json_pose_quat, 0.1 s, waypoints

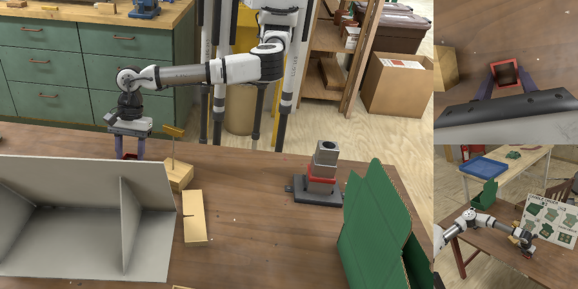R 561 -549 17, 23 -12 -97, -44 -90 0, 51. Base. Camera 1378 -547 609, -79 24 -56, 26 96 5
{"arm": {"position": [0.561, -0.549, 0.017], "rotation": [0.031, 0.966, -0.226, 0.124], "gripper": 0.051}, "base": [0.000, 0.000, 0.000]}

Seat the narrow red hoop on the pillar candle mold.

{"arm": {"position": [0.562, -0.549, 0.028], "rotation": [0.033, 0.966, -0.226, 0.122], "gripper": 0.041}}
